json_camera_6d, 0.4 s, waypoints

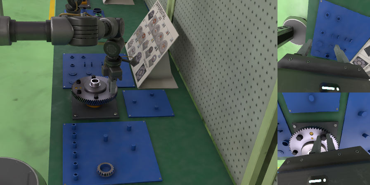R -116 -15 1610, -9 83 55, 36 54 -76, 18. L -324 -272 1860, -9 83 55, 97 -4 22, 75. Base. Camera 987, 9 -83 -55
{"right": {"position": [-0.116, -0.015, 1.610], "rotation": [0.930, -0.132, 0.342, 0.357, 0.541, -0.761], "gripper": 0.018}, "left": {"position": [-0.324, -0.272, 1.860], "rotation": [-0.208, -0.555, 0.806, 0.974, -0.042, 0.223], "gripper": 0.075}, "base": [0.000, 0.000, 0.000]}

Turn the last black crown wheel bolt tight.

{"right": {"position": [-0.116, -0.016, 1.610], "rotation": [0.879, -0.198, 0.434, 0.470, 0.521, -0.713], "gripper": 0.027}, "left": {"position": [-0.324, -0.272, 1.860], "rotation": [-0.208, -0.551, 0.808, 0.974, -0.044, 0.221], "gripper": 0.075}, "base": [0.000, 0.000, 0.000]}
